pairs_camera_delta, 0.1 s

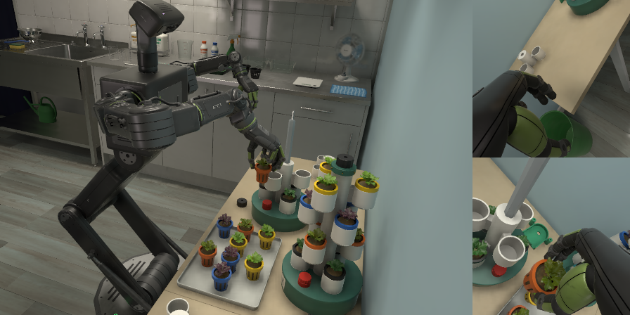R 83 24 1075, -5 89 45, 100 6 -1, 46, tips 15 15 124, 24 75 125, 7 76 125, -10 43 56, -22 41 51. L 44 -243 1690, -5 90 44, -66 -36 66, 62, tips 15 -9 125, 24 -85 125, 6 -85 125, -10 -40 66, -21 -39 59. Base. Camera 734, 6 -90 -44

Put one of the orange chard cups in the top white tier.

R: position x=+30 y=-29 z=+30 rotation rx=-0.2 ry=+3.9 rz=+1.7 grip=-15 thumb thumb_x=+1 thumb_y=+12 thumb_z=-1 index index_x=-1 index_y=-6 index_z=-1 middle middle_x=+0 middle_y=-6 middle_z=-2 ring ring_x=+0 ring_y=-1 ring_z=+0 little little_x=+1 little_y=-1 little_z=+1 | L: position x=+0 y=+0 z=+0 rotation rx=+0.0 ry=+0.0 rz=-0.1 grip=+1 thumb thumb_x=+0 thumb_y=+1 thumb_z=+0 index index_x=+0 index_y=-1 index_z=+0 middle middle_x=+0 middle_y=+0 middle_z=+0 ring ring_x=+0 ring_y=+0 ring_z=+0 little little_x=+0 little_y=+0 little_z=+0 | base forward=+0 left=+0 turn_left=+0.0
